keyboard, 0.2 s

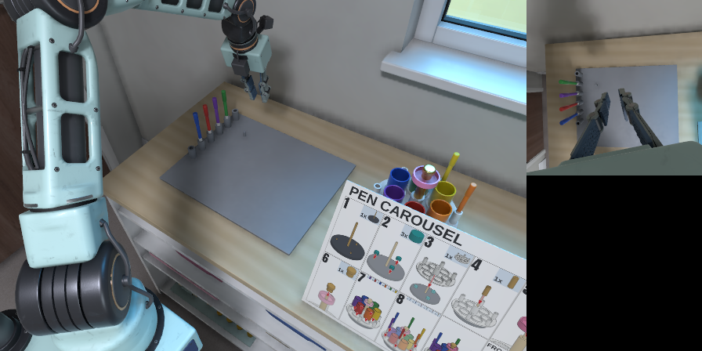R -33 590 819, 13 95 29, 92 -1 -38, 22. Base. Camera 822, -3 74 67, 100 4 0

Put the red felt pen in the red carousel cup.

> a42 f11 w17 k1 q3
